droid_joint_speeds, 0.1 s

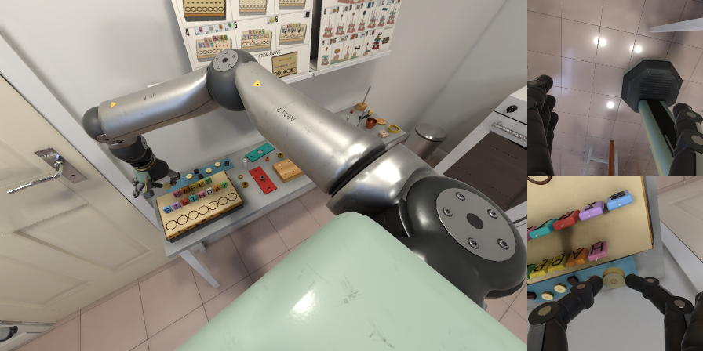R joints 100 2 -115 69 -70 4 90, 644 -16 121, 23 -8 -97, 36 93 1, 24, tips 0 -23 145, 23 95 136, 0 19 146, -23 95 135. L joints -9 123 16 134 -69 26 -124, 368 366 260, 0 0 -100, 0 -100 0, 126, tips 0 76 145, 23 -74 147, 0 -74 147, -23 -74 147. Torso joints 740. Base. Head -37 51. Camera 115 -44 661, 50 -39 -77, -61 -80 0

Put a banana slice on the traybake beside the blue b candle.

[0.29, -0.07, -0.09, 0.90, 0.07, 0.00, 0.89, 0.84, 0.000, 0.000, 0.000, 0.000, 0.000, 0.000, 0.000, 0.000, 0.000, 0.000, -0.011, 0.012, 0.02, 0.01, 0.01, 0.00, -0.01, 0.03, -0.01, 0.00, 0.000, 0.000, 0.000, 0.000, 0.000, 0.000, 0.000, 0.000, 0.000, 0.000, 0.000, 0.000, -0.010, 0.000, 0.000, 0.00, 0.00, 0.00]
